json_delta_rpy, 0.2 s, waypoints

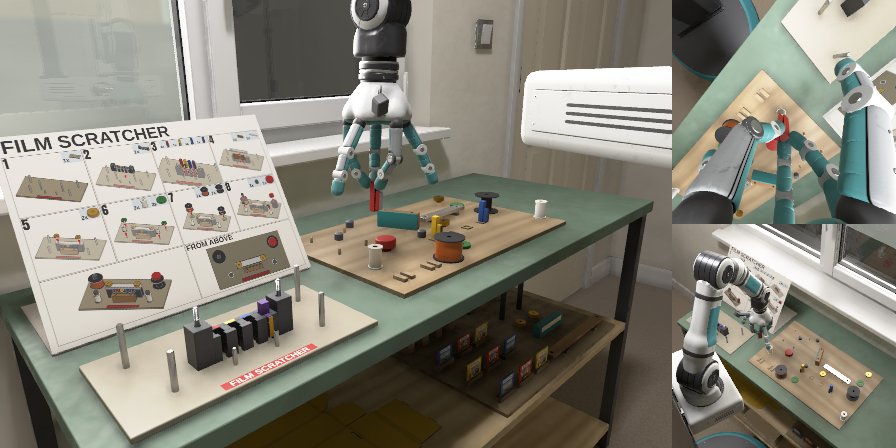R 416 266 933, -2 5 -100, 98 18 -1, 9, tips 0 -12 146, 89 -29 145, 7 10 146, -7 11 146, -94 -30 143. Base. Camera -280 626 1103, 88 -37 -29, -39 -92 -2

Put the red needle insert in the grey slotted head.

{"arm": {"position": {"x": -26.9, "y": 57.7, "z": 0.0}, "rotation": {"roll": 2.3, "pitch": 0.9, "yaw": 0.5}, "grip": 0.00, "thumb": {"thumb_x": 0.0, "thumb_y": 9.3, "thumb_z": -5.0}, "index": {"index_x": 0.8, "index_y": -0.2, "index_z": -0.2}, "middle": {"middle_x": -4.6, "middle_y": -6.2, "middle_z": -4.2}, "ring": {"ring_x": 4.7, "ring_y": -6.5, "ring_z": -4.0}, "little": {"little_x": 0.1, "little_y": 0.0, "little_z": 0.1}}, "base": {"forward": -0.1, "left": -0.2, "turn_left": 0.0}}
